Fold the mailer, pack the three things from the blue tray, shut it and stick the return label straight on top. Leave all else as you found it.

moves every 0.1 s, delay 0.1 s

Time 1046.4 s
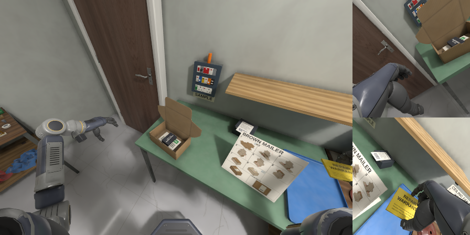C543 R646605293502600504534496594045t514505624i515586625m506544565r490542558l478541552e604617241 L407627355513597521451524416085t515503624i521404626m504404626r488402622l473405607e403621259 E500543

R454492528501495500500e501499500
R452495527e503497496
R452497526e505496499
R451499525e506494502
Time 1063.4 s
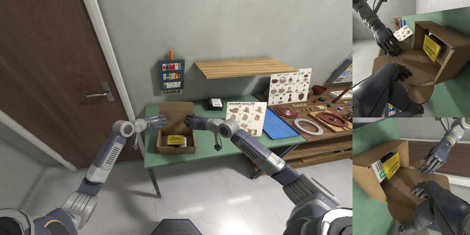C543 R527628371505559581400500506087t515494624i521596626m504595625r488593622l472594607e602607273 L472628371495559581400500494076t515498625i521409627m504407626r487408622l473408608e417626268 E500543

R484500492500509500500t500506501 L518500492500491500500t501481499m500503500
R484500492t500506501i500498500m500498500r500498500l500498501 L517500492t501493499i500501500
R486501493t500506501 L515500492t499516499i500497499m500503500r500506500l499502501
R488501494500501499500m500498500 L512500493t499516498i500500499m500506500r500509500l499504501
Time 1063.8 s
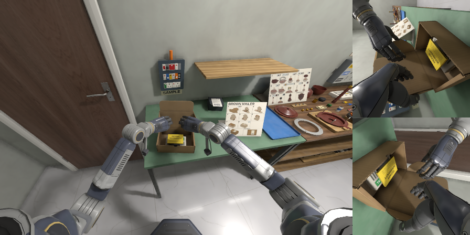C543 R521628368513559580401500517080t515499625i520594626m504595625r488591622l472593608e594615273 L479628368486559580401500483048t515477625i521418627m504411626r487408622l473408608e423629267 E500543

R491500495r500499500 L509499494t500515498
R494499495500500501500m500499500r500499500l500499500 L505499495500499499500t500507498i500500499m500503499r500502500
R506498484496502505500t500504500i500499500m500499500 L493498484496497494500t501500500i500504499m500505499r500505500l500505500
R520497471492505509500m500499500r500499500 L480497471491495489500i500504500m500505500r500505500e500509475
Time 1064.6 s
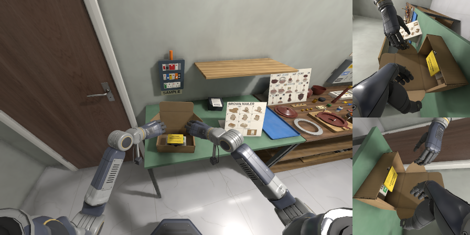C543 R529627354509572568405485529070t515506625i520591626m504591625r488589622l472591609e595621261 L471627354493573567405517472057t515493624i521421625m504421625r487422622l472420609e425633256 E500543

R517501498489507512500t500507499i501489500m500488500r500489500l500489500e505499494 L480498499488493486500t500494500l500501500
R517501499489507512500t500508499i500489500m500488500r500494500l500494500e505498495 L480497500488493487500t500496500i500502500m500501500
R519500500490507512500t500499500i500499500m500498500l500500499 L481497499488494487500t501486499i500507499m500503499
R518501500490507512500t500505500i500499500m500499500r500497500l500498500 L480497500488494487500t500498500i500501500m500501500
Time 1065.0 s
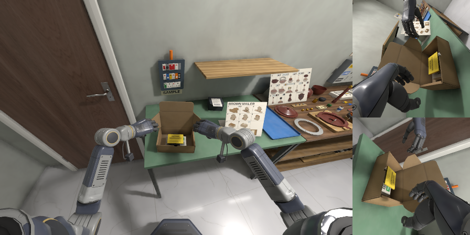C543 R536628352501583555413474541052t515513624i521580626m504579625r488580622l472581609e596621255 L463626353504585553413529459046t515485624i521425625m504423625r487423622l473421609e423633256 E500543

R518502501489507512500t500501500i500497500m500497500r500497500l500498500 L480497502489493487500t500500501i500498500
R515503502489507512500t500504500i500496500l500497500 L482498504489493487500t499504501
R514505504490507512500t500501500i500500499m500499500l500499500 L484499505488494486500
R512506504490507512500t500506500i500498500m500499500 L485498506488494486500
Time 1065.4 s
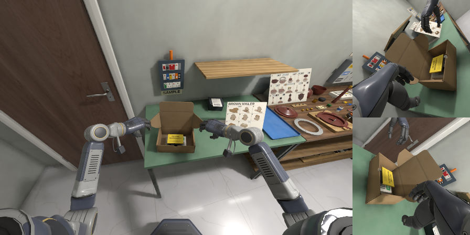C543 R543630353490590542424466555048t515514624i521578626m504577625r488577622l472579609e597622254 L456626354517591538425537445044t515483625i521424625m504424625r487423622l473421609e420631258 E500543

R510506504490507512500t500502500i500498500 L486498507489494487500
R507507504490507512500t500503500 L488498508489494487500
R506507505490507512500t500499500 L490498509489494487500
R505508506490507512500 L491499510489493487500
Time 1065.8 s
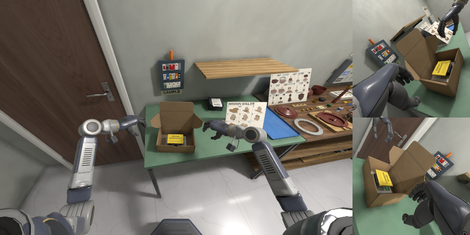C543 R546633355476593529437462568044t515518624i521577626m504577625r488577622l472579609e596622254 L451625357533591524438540432044t515483625i521424625m504424625r487423622l473421609e417628262 E500543

R504509506490507511500 L491499511489493487500
R503510506489507511500 L492499511489494487500
R502510506490507512500 L493499512489494487500
R501510507490507512500t500501500 L494499512489493487500
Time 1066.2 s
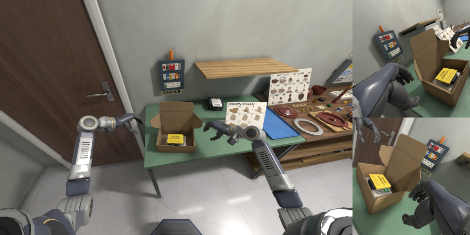C543 R548637357462591517451465580045t515517624i521577626m504577625r488577622l472579609e594623256 L448625361549586512453538420044t515483625i521424625m504424625r487423622l473421609e415626267 E500543

R501510507490507512500e499499505 L494499512489493487500
R500510506490507512500 L495499512489494486500
R499510506490507512500 L497499513489494486500
R498510506490507512500 L499500513489493487500
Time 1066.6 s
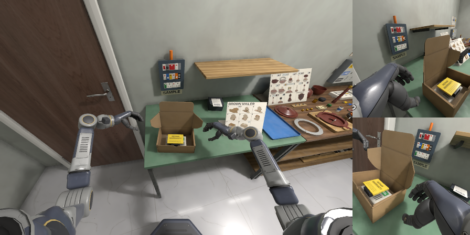C543 R547642360447584509467470589044t515517624i521577626m504577625r488577622l472579609e593623258 L446624367566575503469531410044t515483625i521424625m504424625r487423622l473421609e414623271 E500543

R497511507490507512500 L500500514489493487500
R494511507490507512500 L502499516489494487500
R492511507490507512500 L504499517489494487500
R491511507490507512500 L506499516489493487500
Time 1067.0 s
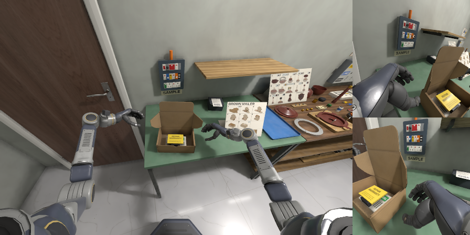C543 R545646363433574502481480596044t515518624i521577626m504577625r488577622l472579609e591624260 L447624374579561498483519403044t515483625i521424625m504424625r487423622l473421609e415620276 E500543

R490510506490508512500 L507499516489493487500e501494510
R490510506490508512500 L508499516489493487500
R489510506490507512500 L509500515488494487500
R490510506491506511500 L509500514489494487500
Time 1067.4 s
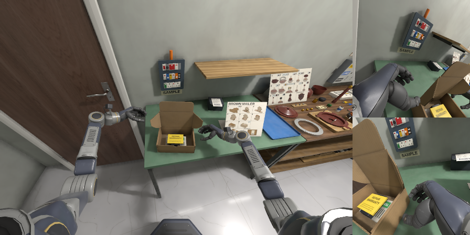C543 R540651367420560500495493600044t515518624i521577626m504577625r488577622l472579609e587625262 L451623381590543497495504400044t515483625i521424625m504424625r487423622l473421609e416618281 E500543

R494506503494504507500 L505499510493496492500
L502499503498498497500
R500499499
hold
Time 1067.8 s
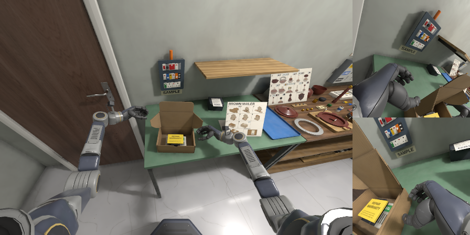C543 R537653368415553500500500600044t515518624i521577626m504577625r488577622l472579609e585626264 L453623385594534498500495400044t515483625i521424625m504424625r487423622l473421609e418616283 E500543

hold
hold
hold
L501499499
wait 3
R494499500500501500500 L521499500502502500500
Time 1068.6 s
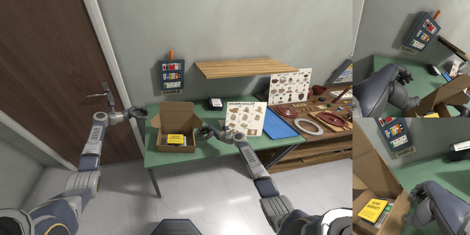C543 R537653368415553500500500600044t515518624i521577626m504577625r488577622l472579609e585626264 L453623385594534499500496400044t515483625i521424625m504424625r487423622l473421609e418617283 E500543

R489499500500502500500 L538499500503504500500
R487499500500502500500e499500500 L533499494
R489499501500502500500 L517499488
R493499500 L510499487
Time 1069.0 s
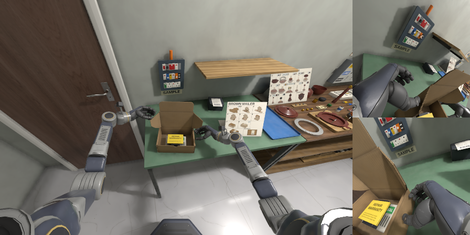C543 R533653369416553502502500600044t515518624i521576625m504576625r488577622l472579609e584626264 L465623384594534496496498400044t515483625i521424625m504424625r487423622l473421609e421619283 E500543

L509499489t501500500
L510499491
L512499493t501499500r500502500l500502500
L517499494t501494499i500502500m500501500
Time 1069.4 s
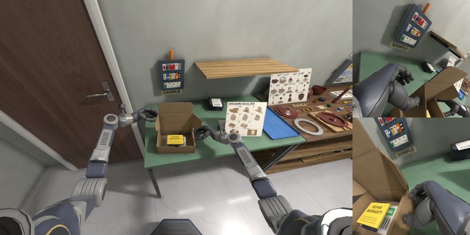C543 R532653369416553503503500600044t515518624i521577626m504576625r488577622l472579609e584626264 L469622380594534496497498400043t514482625i521424625m504424625r487423622l473421609e423622279 E500543

L520499494t502489498i500505499m500502499r500504500l500504500
L521500496t502482496i500509499m500505499
L521500498t502484497i500509499m500505499r500505500l500505500
Ri501499500 L519499500t502490498i500505499
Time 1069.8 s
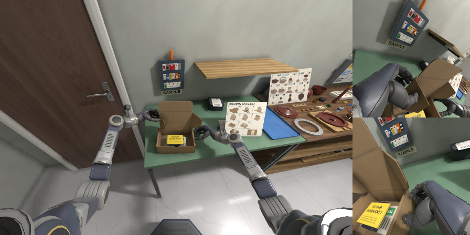C543 R532653369416553503503500600044t515518624i521577625m504576625r488577622l472579609e584626264 L476622378594534496496498400025t515469622i521431624m505427624r487427622l473425609e425624278 E500543

L514499501t501500501i500503500m500503500r500504500l500504500
L510500502i500503500r500505500l500505500
L507500502t500501501m500503500
L504499502t500496499i500503499m500503500r500504500l500504500
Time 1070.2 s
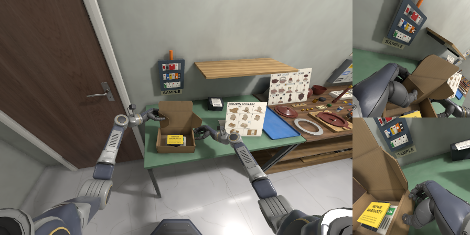C543 R532653369416553503503500600044t515518624i521576625m504576625r488577622l472579609e584626264 L481622379594534496496498400019t515467622i521434624m505431624r487433622l472431609e427624279 E500543

L502499502t501493498i500503499m500503500e497496504
L501499502t501491498i500504500m500503500r500502500l500502500
L500499502i500505500
L500499502t501496500i500504500r500502500l500502500
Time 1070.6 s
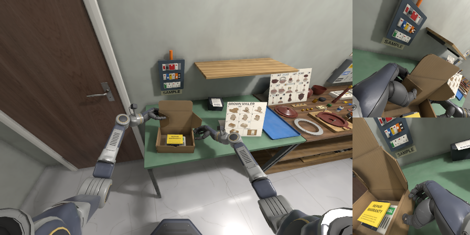C543 R532653369416553503503500600044t515518624i521576625m504576625r488577622l472579609e584626264 L482623380594534496496498400012t515462621i521436624m505434624r487436622l472434609e426623280 E500543

R503498499 L500499502t501496499i500505499m500502500r500503500l500503500
R521497499 L500499502m500503500l500503500
R538493502500501501500 Lt501495499r500503500l500503500
R535479510500501504500i499500500
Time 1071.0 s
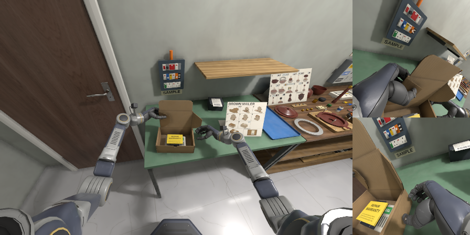C543 R538652369415553503503500600044t515518624i522576626m504576625r488577622l472579609e585626264 L483623382594534496496498400008t515461622i521439624m505437624r487439622l472437609e427622281 E500543

R521464517500500508500 L499499499t500494499i500503500m500502500
R509457521500499509500e511481525 Li500504499r500502500l500501500
R504456522500500509500e509480526 Lt501492497i500505498m500502499l500501500
R504455523500500509500e506479526 Lt501489496i500507498m500503499
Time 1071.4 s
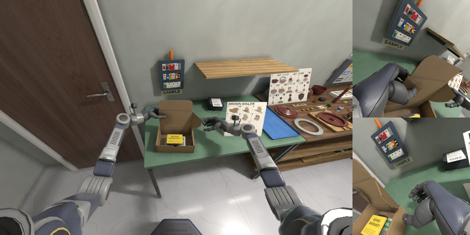C543 R546637377410544502503501600044t515518624i521576625m504576625r488577622l472579609e589620270 L482622382594534496496498400006t515460622i521440624m505439624r487440622l472439609e426622281 E500543

R504458521500500508500 Lt501488495r500503499
R502473512500500505500 Lt501487495i499508498m500503499r501504498l500501500
R500490503 Lm500503499l500502500
Li499509497
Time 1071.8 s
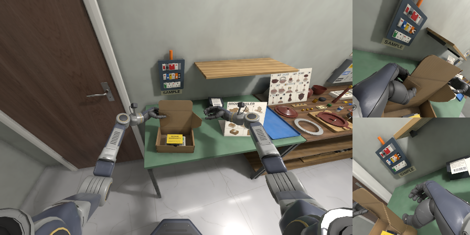C543 R547622384406535502503501600044t515518624i521576625m504576625r488577622l472579609e591613279 L482622381594534496497498400004t515459622i521440625m505440624r488441622l472440609e426622281 E500543

Lt502485494m500504499r500503499
Lt502482492i500511496
Lt502480491i500512496m500505499
Lt503478490i500513495m500505498r500504498
L499499499m500506498l500501500
Lt502481491i499512496l500502500
Lt502479490i499513495
Lt502477489i499514495l501502499
Lr501503499
R488499500498500500500
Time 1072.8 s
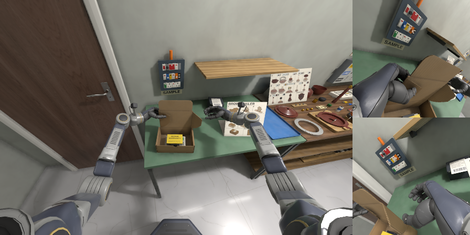C543 R547622384406535502503501600044t515518624i521576625m504576625r488577622l472579609e591613279 L482622382594534496496498400003t515459622i521441625m504441625r487441621l472442609e426622281 E500543

R468500503495500500500
R463500501495499500500
R477499494
R491498489 Ll500501500
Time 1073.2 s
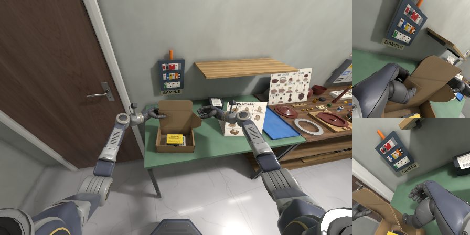C543 R536622385406535499502507600044t515518624i521576625m504576625r488577622l472579609e589613281 L482622381594534496496498400003t515459622i521441625m504441625r488441622l473442609e427622281 E500543

R495498489
R492499490t500498500
R491499491e502502495
R489499492t500498500m500499500r500499500
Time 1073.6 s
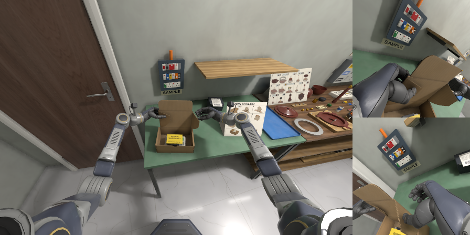C543 R533622381406535500502507600043t515519624i521576625m504576625r488577622l472579609e589615278 L482622381594534496496498400003t515459622i521441625m504441625r488441622l472442609e426622281 E500543

R488499492
R486499493t500502500i500498500r500498500l500498500
R482499494t501506499i500496499m500499499
R479499496t502513498i500493499m500497499r500497500l500496500
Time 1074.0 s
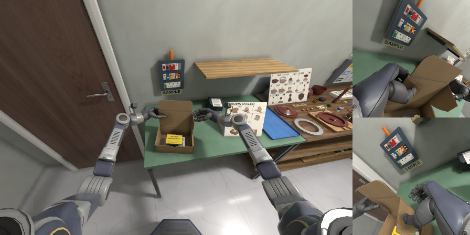C543 R529622379406535500502507600042t514519624i521576625m504576625r488576622l472578609e589616276 L482622382594534496496499400003t515459622i521441625m504441625r488441622l472442609e426622281 E500543

R478499498t502521496i500489498m500494499
R481499500t502518496r500495500l500495500
R485499502t502518495i500490498m500494499r500494500l500495500 L501499498
R489499502t502510497i500492498
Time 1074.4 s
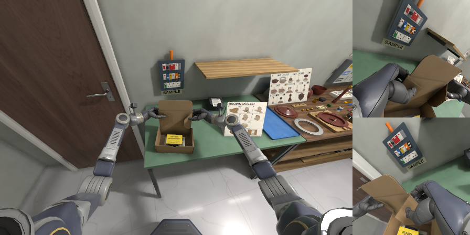C543 R520622378406535500502507600018t515535621i521567624m504570624r488572622l472573609e587617277 L482622382594534496497498400003t515459622i521441625m504441625r488441622l472442609e427622281 E500543

R492499502t502510497i500489497m500494499r500494500l500494500
R495499502t502508498i500489498m500494500r500495500l500494500
R496499502t502508498i500490498m500495500r500495500
R497499502t502509497i500491498m500496500r500496500l500496500
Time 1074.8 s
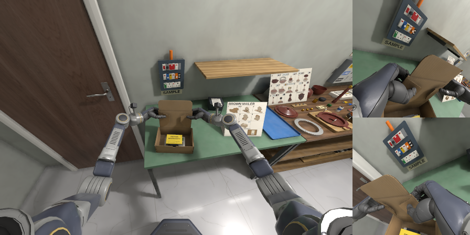C543 R518622380406535500502507600005t515543620i521560623m504564623r488565622l472567609e586617279 L482622381594534496497498400003t515459622i521441625m504441625r488441622l472442609e426622281 E500543

R498499502t502512495i499489497m500495499r500496500l500496500
R498499501t502514495
R498499501t502514494i499488496m500495499r500497500l501497500
R498500501t503516494i500487496r500497500l501498500
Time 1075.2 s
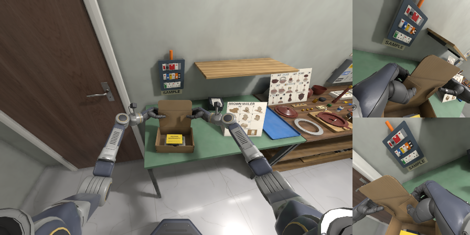C543 R518622381406535500503507600002t515542621i520559624m504560624r488561622l472562609e585616280 L482622382594534497497498400003t515459622i521441625m504441625r488441622l472442609e426622281 E500543

Ri500486495m500495498r500495498l500497500
Rm500495498r500495498 Lt503477488i499515494m500507497r500502500
Rt503517493m500494498r500495498l500498500
Rt503518492
R498499498501500500500 L503499497501500500500
R498499493506500500500e500505494 L501499494504500500500r500503499
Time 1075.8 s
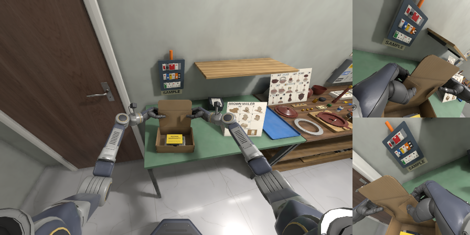C543 R518622382406534500503507600002t515542621i521558624m504559624r487559622l472559609e585616280 L481622382594534497497498400003t515459622i522441625m504441624r488442622l472442609e426622281 E500543

R498500487512500500500 L499499490506500500500
R498500484514500500500 L499499487506500500500
R498501484515500499500t502518492i499486494l500498499 L500500485504500500500
R499502484515500499500 L500502485
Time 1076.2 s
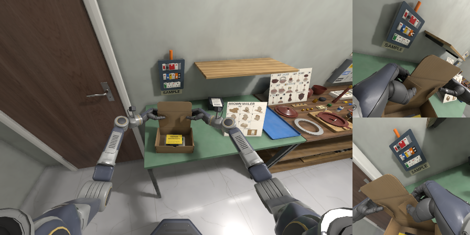C543 R517622379406534504503495600002t515542621i521558624m504559624r487558622l473559609e584621274 L481622379594534499498504400003t515459622i522441625m504441624r487442622l472442609e427625276 E500543

R499503485515499500500 L501503486
R499505485515499500500i500483493m500494497 L501505486
R499506485515500500500 L501506486500500500500
R499507486515500499500 L501508486504500500500t503475488i498512495
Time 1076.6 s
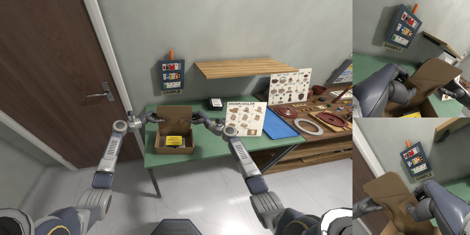C543 R517623373406533513502470595001t516543621i521559625m504558624r487557621l473557608e578628266 L481623373594534501498508400003t515460622i522443624m504441624r487440622l473441610e428629271 E500543

R499507487514499499500 L501509487506500500500
R499506492508499500500t499517492r500499500 L501509492504500500500
R499504497503500500500t499513495i498487495m501495498 Li500509496m501506497
R499504498t500504499i499495499m500498500
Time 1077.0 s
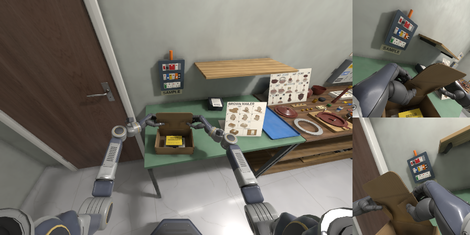C543 R517625369406530518502453588001t517543621i522559625m504558624r487556621l473557608e572632261 L481624369594534504498517401004t514461623i520444624m504441624r487439623l473439610e430632267 E500543

Rt500499500i500501500m500501500r500501500l500501500
R498504498t500497500i501502500m500502500r500502500l500502500
R499504497t500500499i501499499m500499499r500499499l500501500 Lt505473487m499505498l498504499
R504503497t500499500i500499499m500499499r500500499l500501500
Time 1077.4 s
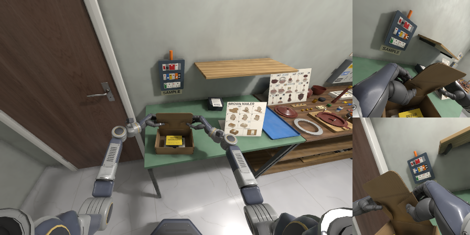C543 R517625369407530519503452588005t517541622i522563625m504560625r487558622l473558608e572633261 L481624369594534504498517402004t514461623i521444624m505441624r487439623l473439610e430632267 E500543

R510503497t499493500i500503499m500504499r500507500l500507500
R515503497t498484502i499508499m500509499r500508500l499512501
R520501497t498486502i499504499m500506499r501507499l500510501 L500506499
R531500497t498478502i498511500m500513500r501511500l500513501e511497499 L500507497499500500500
